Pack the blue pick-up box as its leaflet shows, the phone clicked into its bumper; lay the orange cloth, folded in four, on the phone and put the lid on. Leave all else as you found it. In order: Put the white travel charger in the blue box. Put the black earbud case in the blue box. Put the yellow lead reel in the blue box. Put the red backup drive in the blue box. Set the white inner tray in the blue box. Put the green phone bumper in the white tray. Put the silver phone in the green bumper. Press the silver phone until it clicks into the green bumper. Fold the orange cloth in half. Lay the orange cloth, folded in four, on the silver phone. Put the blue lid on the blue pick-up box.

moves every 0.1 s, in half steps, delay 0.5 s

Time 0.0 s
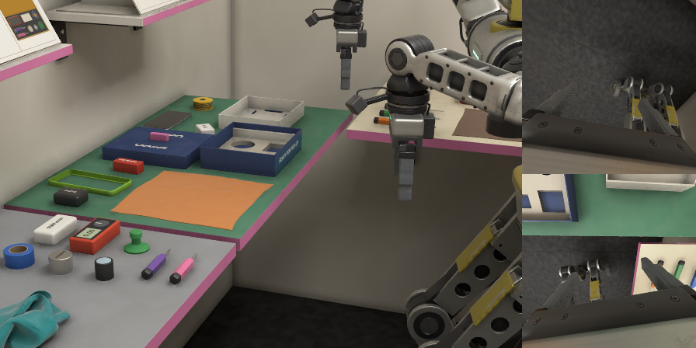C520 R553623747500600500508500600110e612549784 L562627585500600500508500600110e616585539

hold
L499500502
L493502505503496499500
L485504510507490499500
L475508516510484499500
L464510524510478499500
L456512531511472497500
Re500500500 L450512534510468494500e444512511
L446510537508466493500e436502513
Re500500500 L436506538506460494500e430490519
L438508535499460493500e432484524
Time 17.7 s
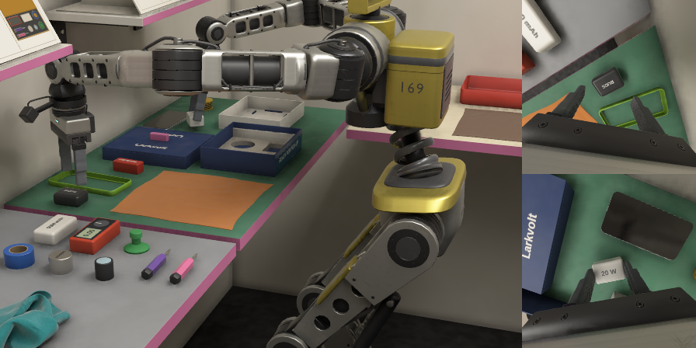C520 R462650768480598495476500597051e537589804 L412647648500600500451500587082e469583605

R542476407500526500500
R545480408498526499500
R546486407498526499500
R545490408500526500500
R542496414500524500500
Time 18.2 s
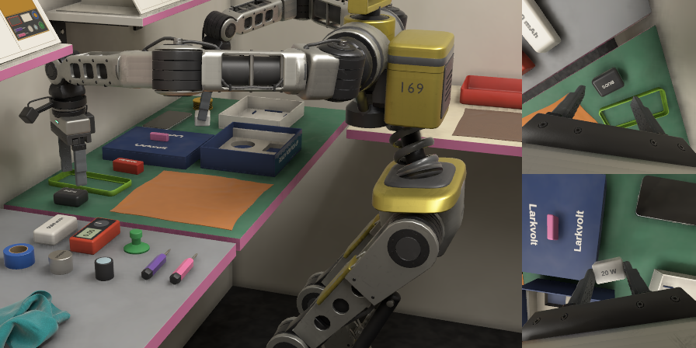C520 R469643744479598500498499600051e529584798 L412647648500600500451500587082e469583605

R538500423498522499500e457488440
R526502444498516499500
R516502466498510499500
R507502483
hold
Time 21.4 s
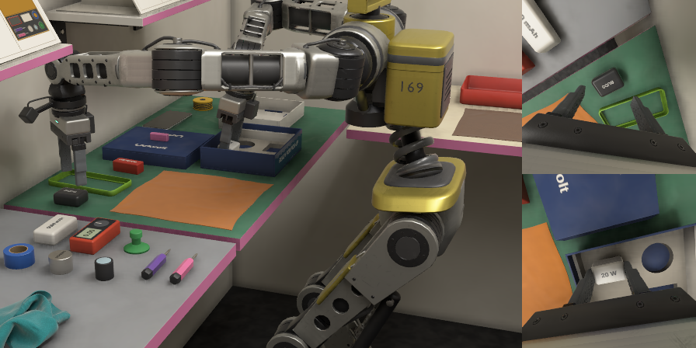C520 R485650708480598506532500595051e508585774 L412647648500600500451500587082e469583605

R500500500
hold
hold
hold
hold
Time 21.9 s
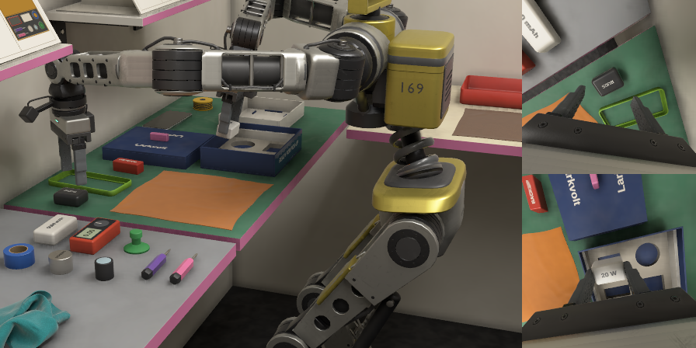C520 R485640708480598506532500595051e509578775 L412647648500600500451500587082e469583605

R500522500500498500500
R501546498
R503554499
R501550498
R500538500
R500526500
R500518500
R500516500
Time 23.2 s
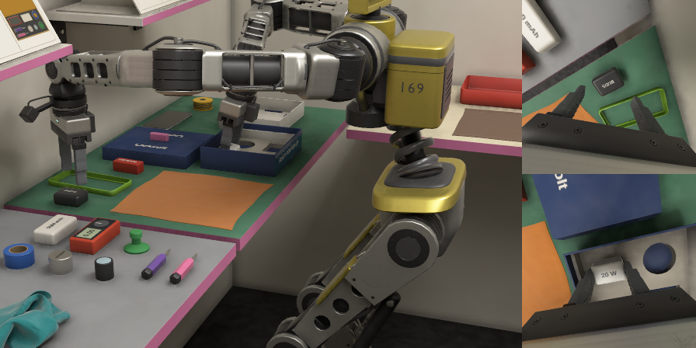C520 R485653708479598507531500595051e508586774 L412646648500600500451500587082e469583605

hold
R499488502
R499466502
R498446499
R501444498e504460500
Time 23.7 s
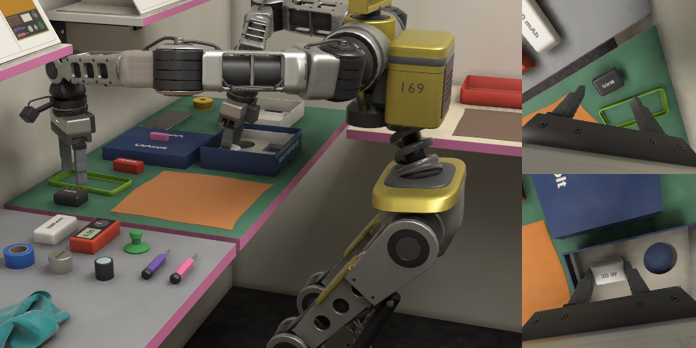C520 R485654707479598507531500595051e507587774 L412647648500600500451500587082e469583605

R500456500e504466497
R500470500e503480499
R499484502e501494498
hold
R500500500
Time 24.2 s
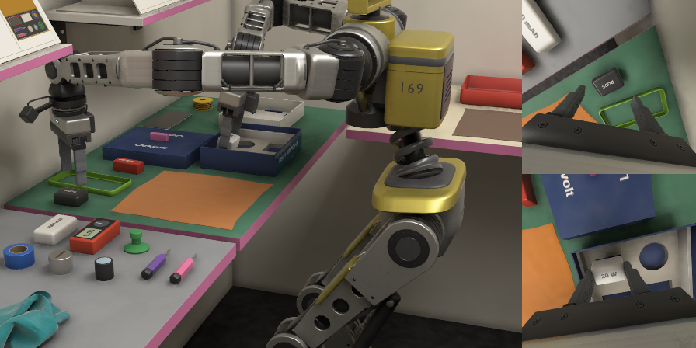C520 R485646707480598506531500595051e508584775 L412647648500600500451500587082e469583605

hold
hold
hold
hold
R503522499
R503542499
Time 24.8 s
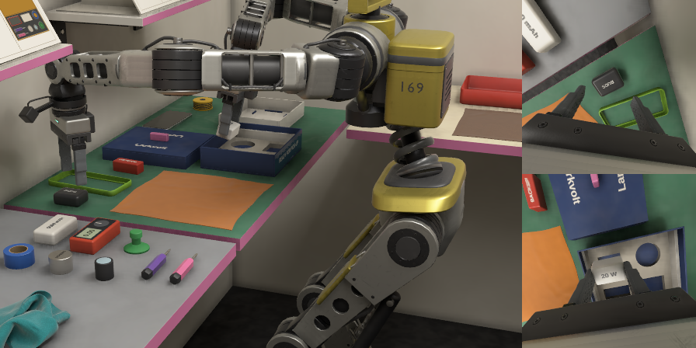C520 R485641708480598506531500595051e509579775 L412647648500600500451500587082e469583605

R503548499
R503540499
R503530499
R503522499
R503512499501500498500
R503506499500500496500
R503502499497500489500
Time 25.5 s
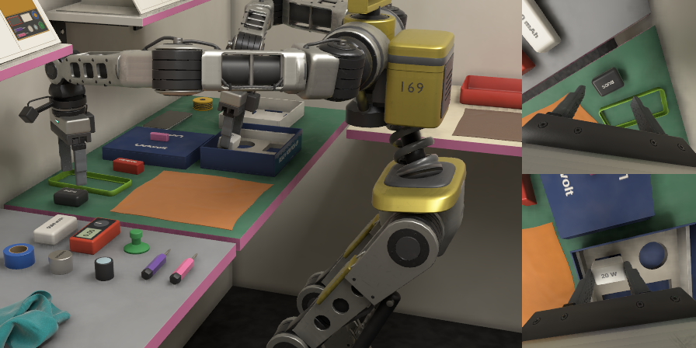C520 R486649707481598506531500595051e508583774 L412647648500600500451500587082e469583605

R503502499494500485500
R500504500493500480500
R498504499492500477500
R497506501493502480500
R496508503495500484500
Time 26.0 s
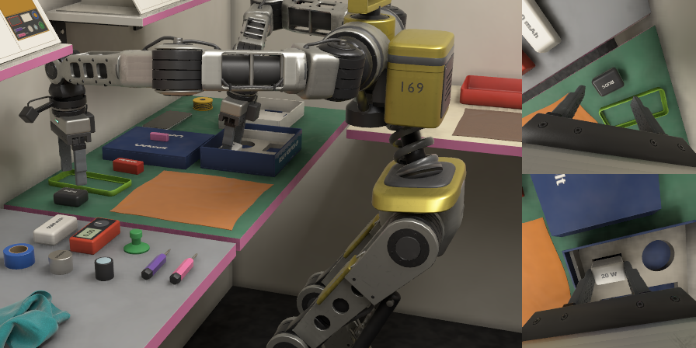C520 R486653707482598507531499595051e507586774 L412647648500600500451500587082e469583605

R497506501496500491500
hold
R500500500500500500500
hold
hold
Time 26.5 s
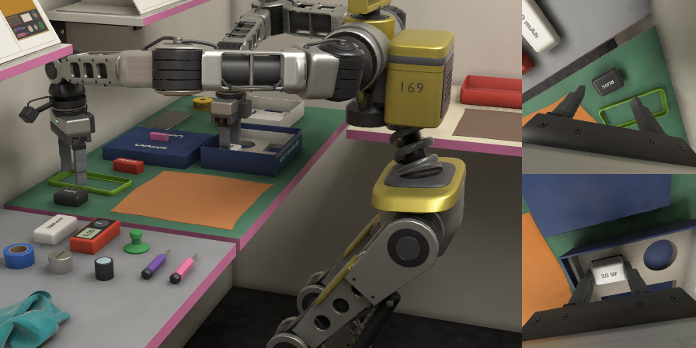C520 R486654707499600500531500595051e508589775 L412647648500600500451500587082e469583605

R500502500500500500510 L498500499500514500486
R500502500500500500506 L497500496500528500500
L497500496500538500500
R499496502 L496500495500544500500
R499476502 L496502495500548500500
R498456508e505470507 L496502495500548500500
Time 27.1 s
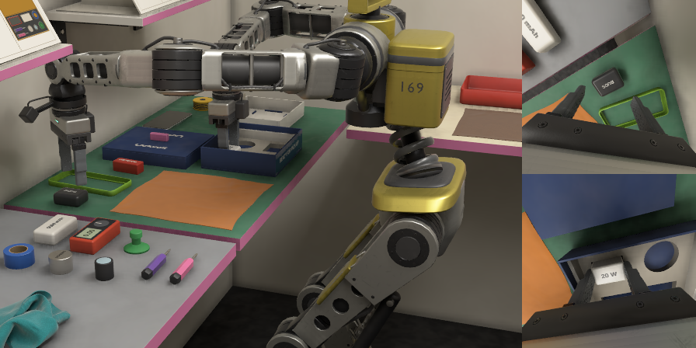C520 R486655707504600499531500595051e508591775 L412647648500600500452500588082e469583605

R490454531501500498500 L497500496500546500500
R482462558 L497500496500546500500
R475476584500500500500 L496500495499542502500e500492500
R472490598501500503521 L497502496499536502500
R470500605502500505500 L498500499500526500500
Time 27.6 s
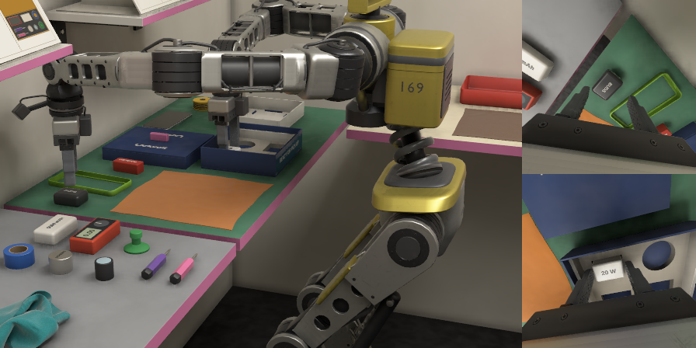C520 R486652708504600499531500595057e508590776 L411647647500600500489500599068e469583605

R472504606502502505500 L499502497500516500500
R472506606503502506500 L498500499
R475506605504500509500 L500498500500502500500
R477508606504500509500e550502538
R478508607504500509500e548496533 L500500500
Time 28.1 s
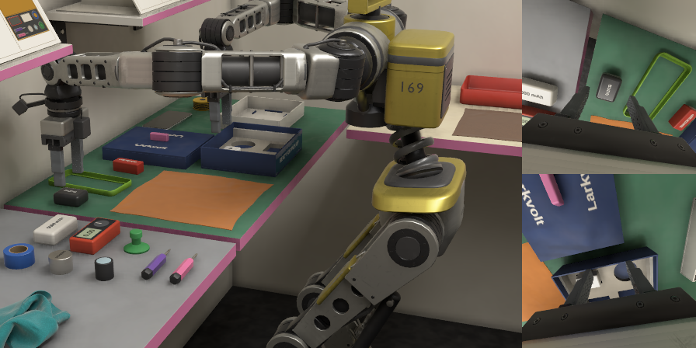C520 R480645727503600499531500595075e516585787 L410647646499600500526500596068e469583605

R478506607504500509500
R479504605502500508500
R479502605502500508500
R481502606
R481500606
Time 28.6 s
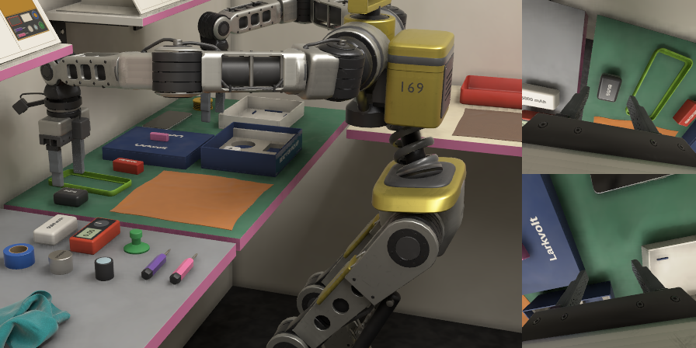C520 R473646756496600502532500595078e530586799 L410647646500600500531500595068e469583605

R483498607500502500500
R484496605499502497500e500496500
R484494605499500493500e481496492
R482494595499500490500e466496484
R486498584497500489500
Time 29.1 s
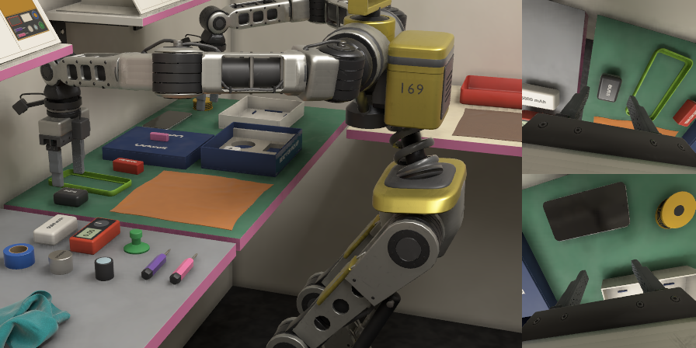C520 R468647784490599503532500595078e541587806 L410647645500600500531500595068e469584605

R490500561498500492500
R494506536499500493500
R498506517500500496500
hold
hold
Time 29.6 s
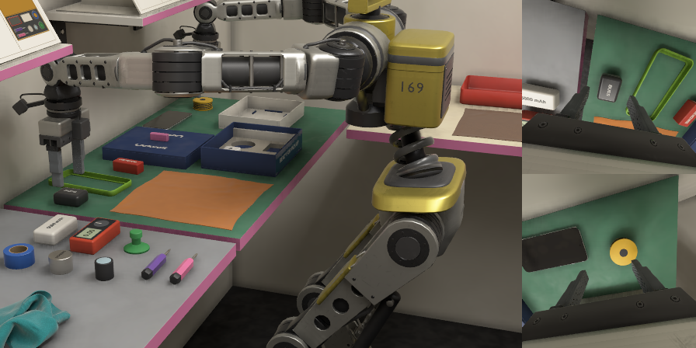C520 R464646812496600501533500595078e539587805 L410647645500600500531500595068e469583605

hold
hold
L502522501
L502544501
L502546501
L500532500
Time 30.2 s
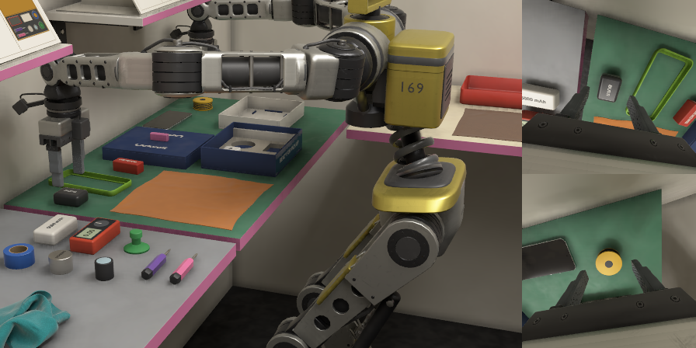C520 R463647819500600500532500595078e533588801 L410647645500600500531500595068e469584605

L500516500500498500500
hold
L500502500
L500500500500500500471
hold
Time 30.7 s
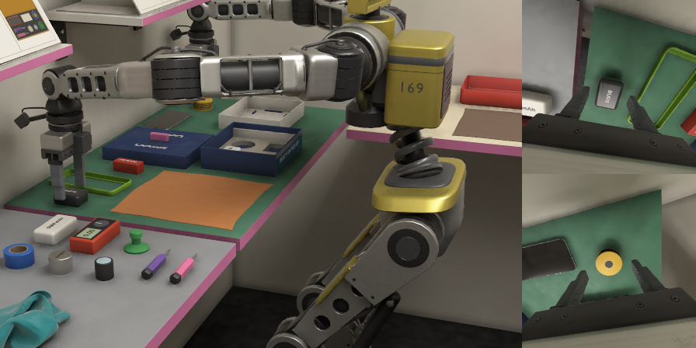C520 R463647819500600500532500595078e533588801 L410655646500600500531500595068e469586605

hold
hold
hold
L500500500500500500495
hold
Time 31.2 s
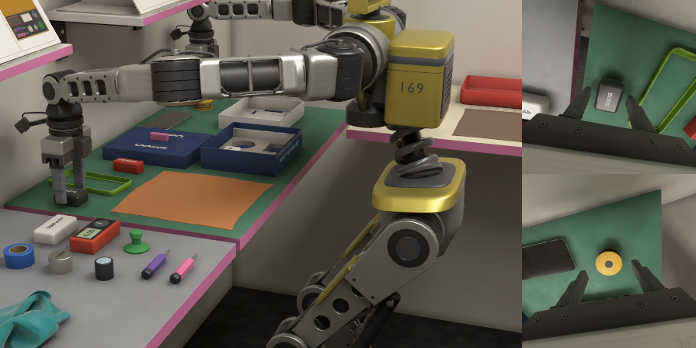C520 R463647819500600500532500595078e533588801 L410656646500600500530500595047e469588605

hold
L506480501500498500500
L516460504500492500500
L542454514500480500500
L572462526500472500500
L590470535500466500500
L597476544502464501500
L598484551500462500500
L595488556501462498500
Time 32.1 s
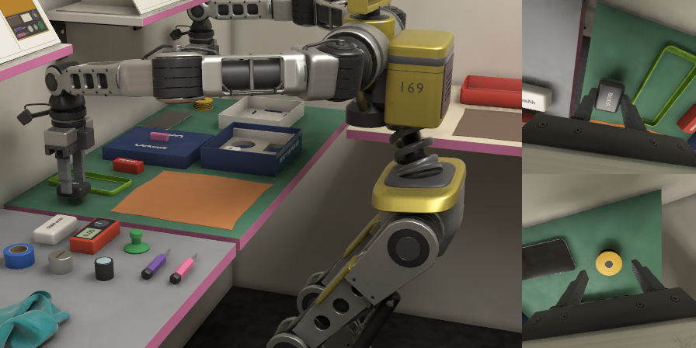C520 R463647819500600500532500595078e533588801 L413651646500600500526500597043e469586604

L591490563501462498500e495482513
L589490567501462498500
L584492571501462498500
L581494574503462499500
L579496577500464500500
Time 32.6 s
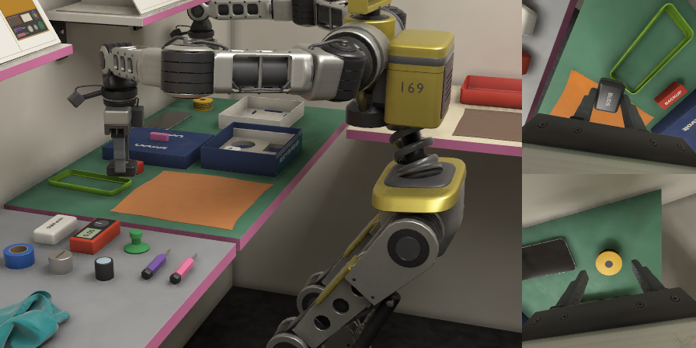C520 R463647819500600500532500595078e533588801 L437644657498600500494500600043e474581595

L575496580500464500500e476482573
L574496581501462498500e479480580
L574494581501462498500
L574496581501462498500
L572496580503462499500
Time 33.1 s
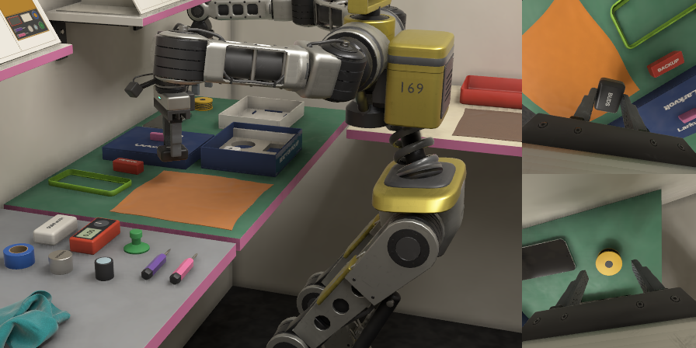C520 R463647819500600500532500595078e533588801 L460642676499600500460499592043e471577603

L576496578502462501500
L580496575500462500500
L581498574501462498500e517484598
L582502567501462498500
L580508557500464500500
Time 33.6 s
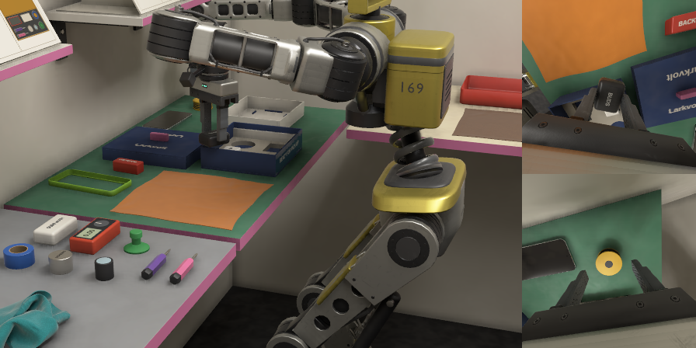C520 R463647819500600500532500595078e533588801 L480641698499600500432500573043e466573626

L576516548500468500500
L554530531501476498500
L528542515501486498500
L509542505
L502534501502498501500
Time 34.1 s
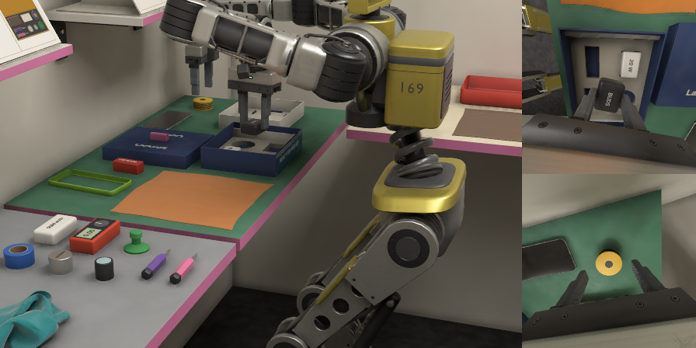C520 R463647819500600500532500595078e533588801 L502641717500600500411500546043e469569652

L500518500
L501506498500500500500
hold
hold
hold
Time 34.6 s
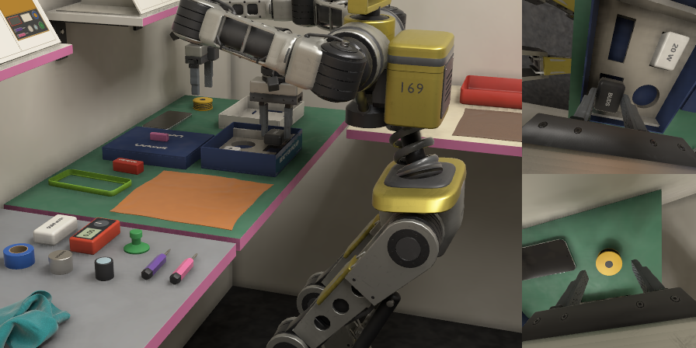C520 R463647819500600500532500595078e533588801 L512650723500600500405500532043e473573666

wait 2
R500522500 L500506500
R500542500 L500514500
R500546500 L499518502
R500532500 L500516500
R500516500
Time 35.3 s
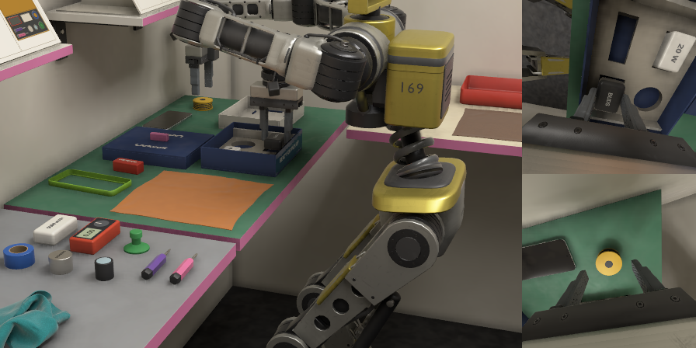C520 R463647819500600500532500595078e533588801 L512651722500600500405500531043e473574666

R500506500
L500500500
R500500500500500500471
hold
hold
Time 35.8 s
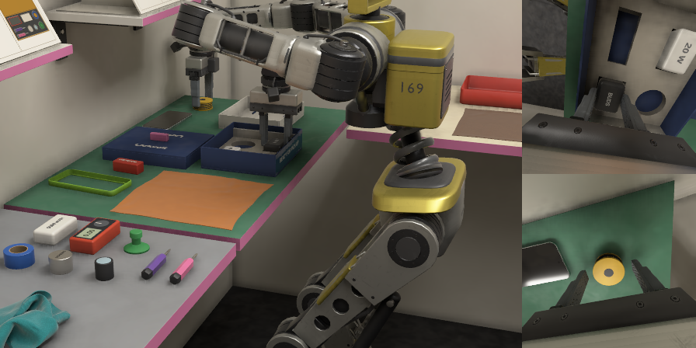C520 R463655819500600500532500595078e532592801 L512655723500600500405500531043e473576667

R500500500
hold
hold
R500480496502502505500 L500500500500500500510
R502462488504502514500 L500500500500500500506
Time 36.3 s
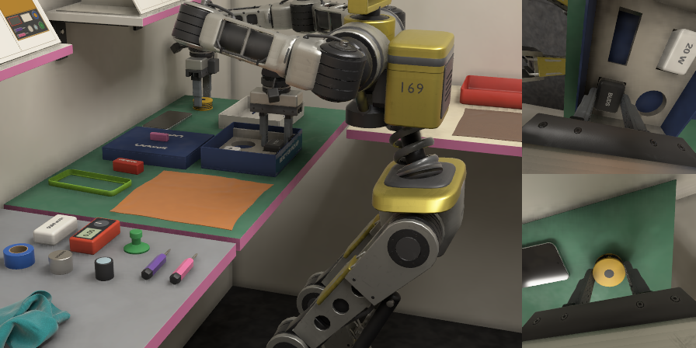C520 R463656819500600500532500595052e532593801 L512655722500600500405500531043e473576667

R508456468508502523500 L500498500
R514464449510502528500e576480537
R519470431509504530500e579484531 L498492499
R525474411504504525500e559488521 L496474500
R530480398501504514500 L481460497501500498500
R532484392498504504500 L452458488503502495500
R532490392497504494500 L424466477504502493500
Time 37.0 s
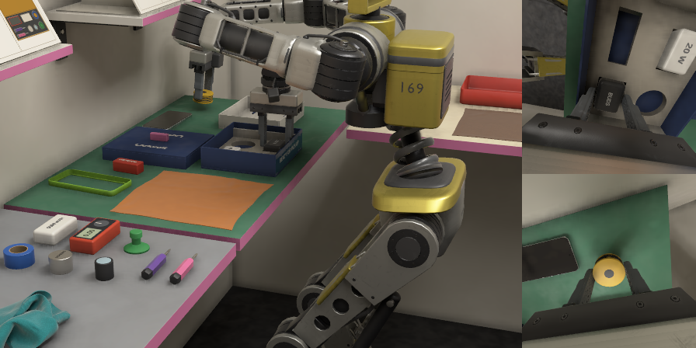C520 R464650815491599504534500594052e540590805 L512655722500600500405500531049e473576667

R532494390494504485500 L411472467505502496500
R533496388492506482500e456490485 L408480459505502498539
R535496389490506476500e447488480 L409488450507502499500
R537496390491504475500e441490475 L410496444507504499500
R539494391491504475500e439492469 L413502439507504499500
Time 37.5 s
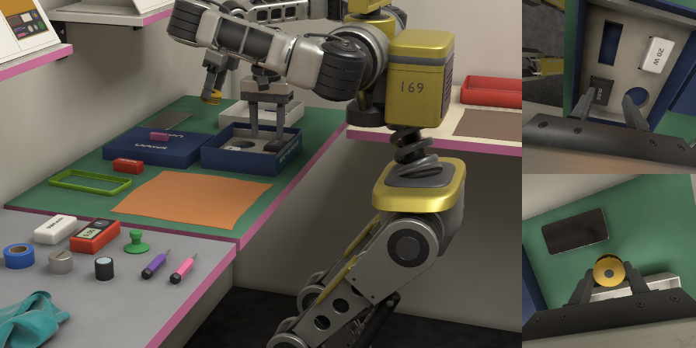C520 R471643792473596509537502593052e553587810 L507648721502600501405501532049e471573661

R539492394492506477500e441488466 L415506438508502502500
R539492394493506483500 L416508436508502502500
R539496398497504489500 L415510438506502501500
R537506406497504496500 L412512445506504501500
R529518425499504502500 L406510456506504501500
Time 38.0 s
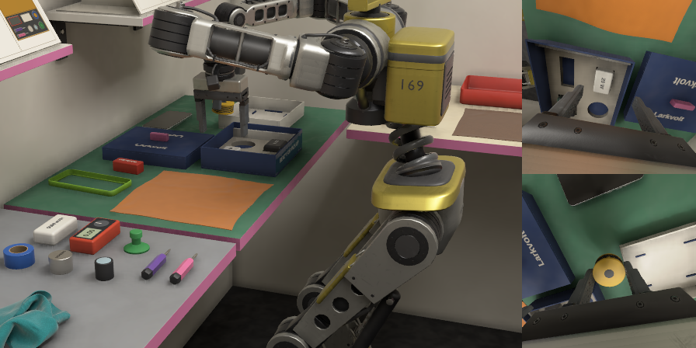C520 R481642760493600503542501591052e541584806 L480643708505600507406502535088e465573637

R518534455502502505500 L403506470507502499500
R509544480502502505500 L402502483505502498500
R503542495 L407500499505504496500e492508527
R500530500 L420498509
R499516502 L445502509502502496500
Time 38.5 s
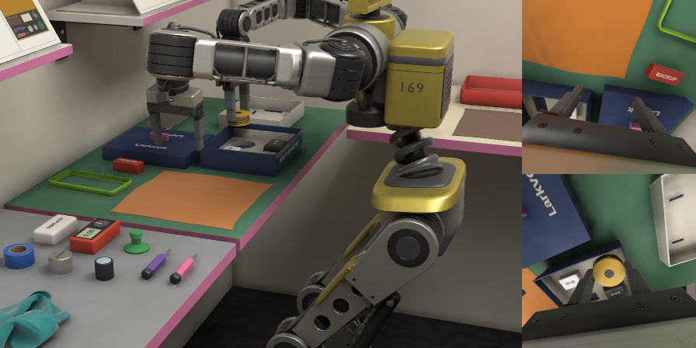C520 R490641735503600500546499589052e527583796 L459645694504599514407499537088e466579615

L471504507
R500500500 L488502505
hold
hold
hold
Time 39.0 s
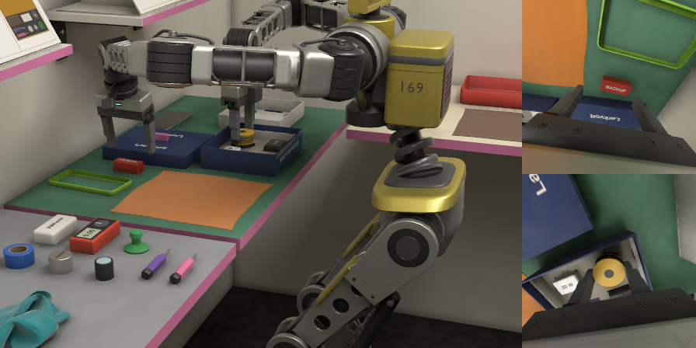C520 R492651729500600500548500588052e523587793 L433646690508598518408500539088e465582617

hold
R500508500 L502522501
R500516500 L504544505502502501500
R501518498 L506546506
R500516500 L504530505
L501516503
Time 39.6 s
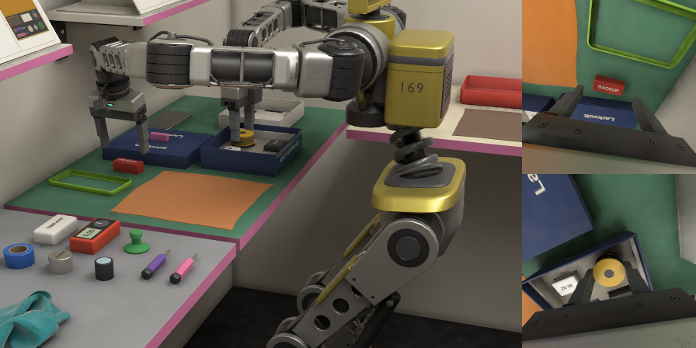C520 R492651729500600500548500588052e523588793 L431646691508598519408500540088e465584620

hold
hold
L500500500500500500471
hold
hold
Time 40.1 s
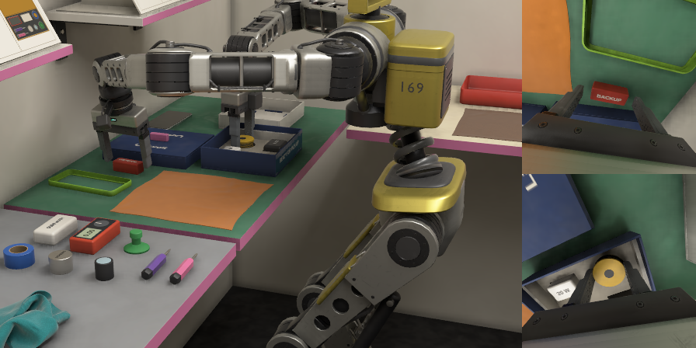C520 R492655729500600500548500588052e523590793 L432655692508598519409500540088e464587621

hold
hold
L500500500500500500495
hold
hold
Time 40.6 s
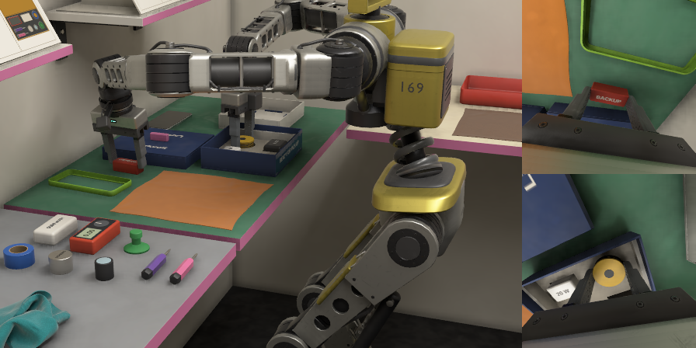C520 R492655729500600500548500588052e523590793 L431655692508598519409500540063e464588621

R500500500500500500510 L505482498501506503500
R500500500500500500507 L516464495500512504500
L542460489502526508500
R500496500 L569470485501540510500
R500474500500498500500 L588476489500548512500
R499450506 L597478498498552508500
R495450522500496500500e519468515 L598476508495554504500e503478495
R495464543500494500500 L599474515496554500500e499476515
R503474570498492499500 L597474523495554497500
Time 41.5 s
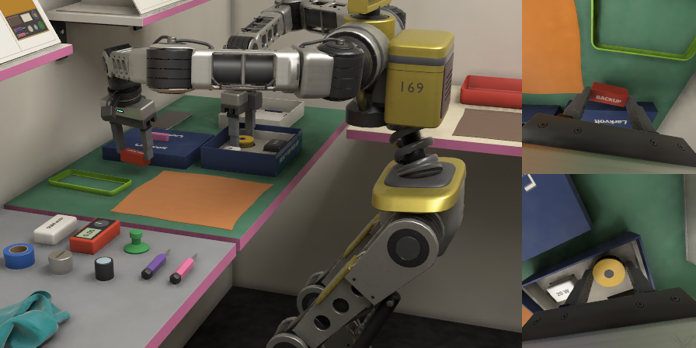C520 R492655729500600500548500588059e523590793 L438649690506598519415495553063e465585617

R516480588498492499473 L597476528493552496500
R524482598500490500500 L596476532494552494500
R525482596502490501500 L595480531495552493500
R514494587502492501500 L596486529495552493500
R500508575500492500500 L598494526495552493500
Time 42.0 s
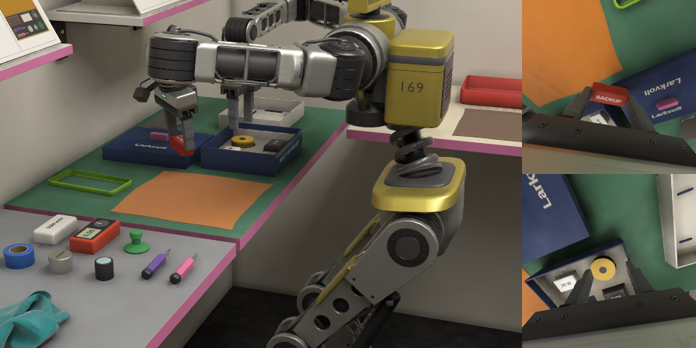C520 R492645735500600500544500590059e527584796 L464643692509599514450493587063e467579612

R493518551 L592510518497552494500e498502567
R492520527 L581528510498548495500e500510559
R494514511503498499500 L555544503500536496500e499522540
R498504504 L528552499501524498500
L510546499500512500500
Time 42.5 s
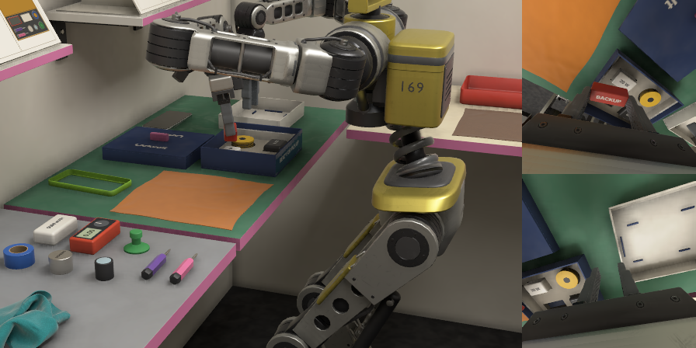C520 R497641760500600500537500593032e548584809 L489637699517598501497499600063e465577626

L502534501
L499518502
hold
hold
L500500500
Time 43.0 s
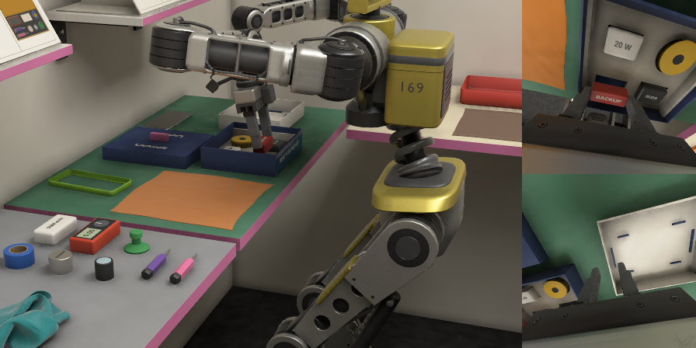C520 R495645765500600500534500594032e552586810 L505647701520598494531500595063e464580640

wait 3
R498518499 L500508500500500500506
R498536499 L500516500
R500540500e496506498 L500520500
R500534500 L499518502
R500526500 L500510500
R500522500
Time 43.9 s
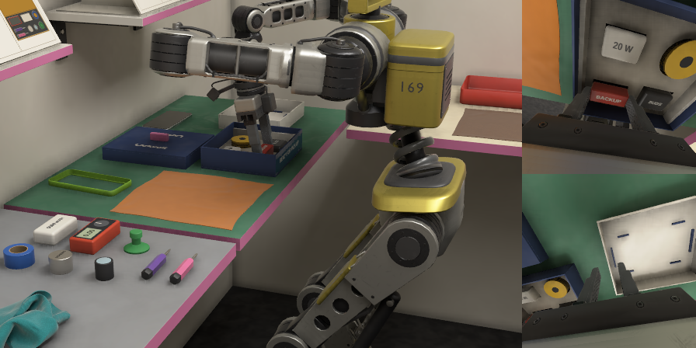C520 R495644765500600500534500594032e552586810 L505651701519598493531500595063e464583641

R500514500
hold
R500500500
R500500500499500502497
hold
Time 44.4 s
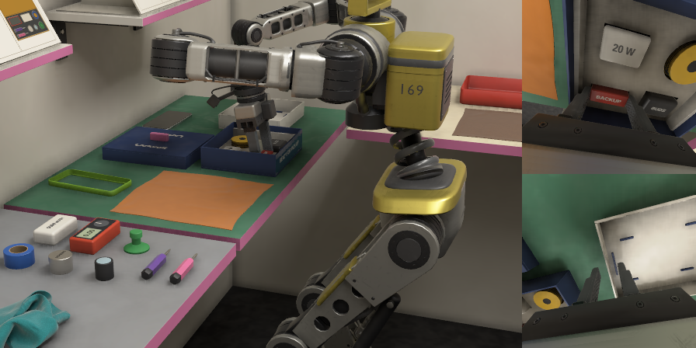C520 R495653765500600500534500594032e551588810 L505654701520598493531500595063e464586641

hold
R500500500500500500497
hold
R500500500500500500497
hold
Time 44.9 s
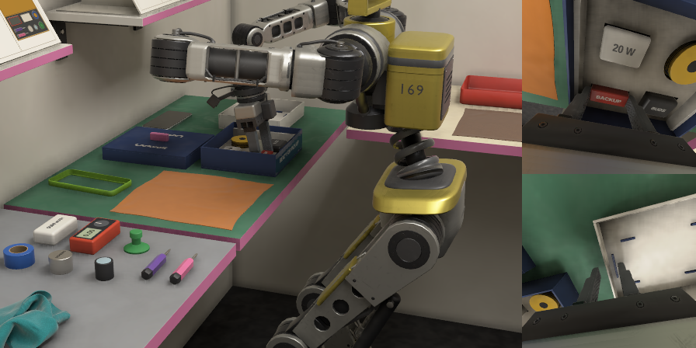C520 R495655765500600500534500594029e551589810 L505654701520598493531500595063e464586641

R500500500500500500497
hold
R500500500500500500497
hold
R500500500500500500497
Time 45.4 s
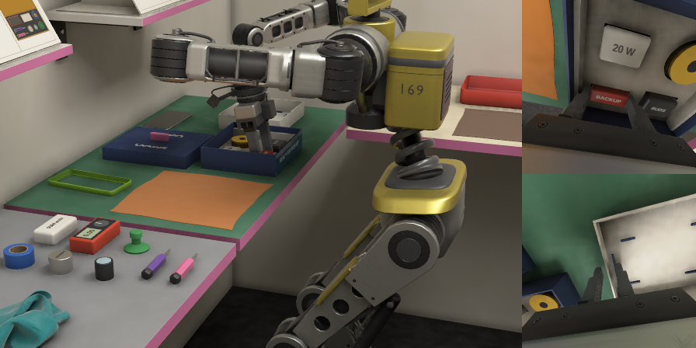C520 R495655765499600500534500594023e551589810 L505654701520598493531500595063e464586641

hold
R500500500500500500497
hold
R500500500500500500497
hold
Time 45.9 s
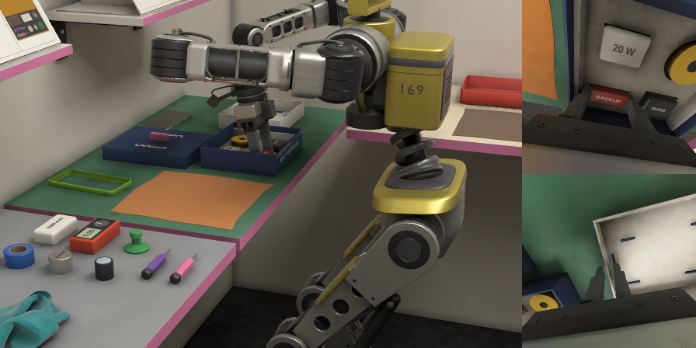C520 R495655765499600500534500594017e551589810 L505654701520598493531500595063e464586641

R500500500500500500497
hold
hold
hold
hold
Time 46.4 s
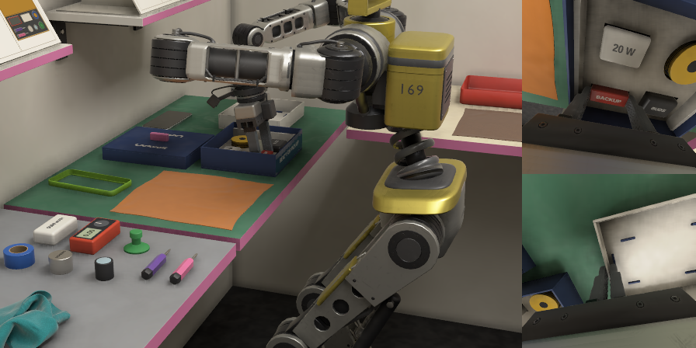C520 R495655765499600500534500594006e551589810 L505654701520598493531500595063e464586641

L500502500500500500510
R500496500 L500500500500500500506
R498476499
R495454493501500498500 L500494500
R487444470 L499474497499500497500
R477448446 L495452493498500492500
R478460424501498498500 L480448478497502485500
R483472411e425480462 L464458462494502478500
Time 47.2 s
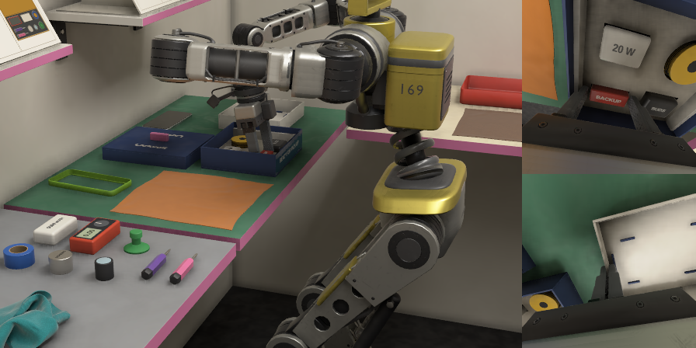C520 R495655765500600500534500594002e551589810 L505655701520598493531500595073e464586641

R492482402e426476455 L440474451492502477500
R503488399503500499500e428480452 L423488449494504478500
R512492399503498499500 L412498452494504481500
R513494400 L407504458496502486532
R517496402502498501500 L402506463498502492500
